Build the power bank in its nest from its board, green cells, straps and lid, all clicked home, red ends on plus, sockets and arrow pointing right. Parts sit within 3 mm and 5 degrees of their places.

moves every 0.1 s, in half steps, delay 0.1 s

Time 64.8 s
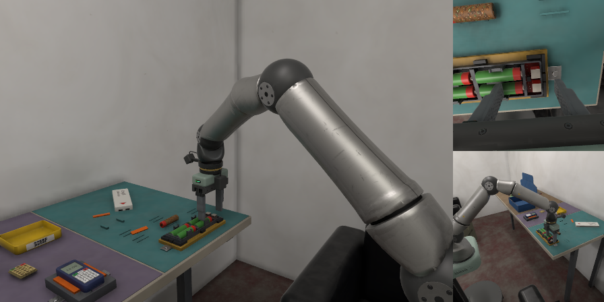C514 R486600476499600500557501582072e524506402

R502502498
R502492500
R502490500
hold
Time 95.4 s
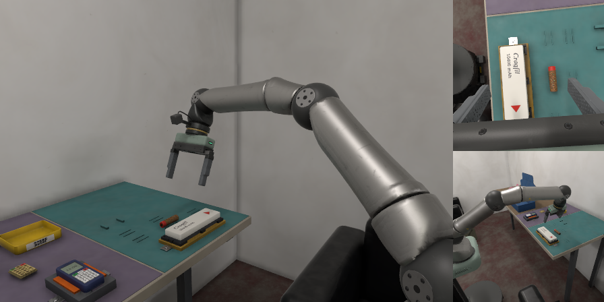C514 R468573470477591466418501557110e545517426

done
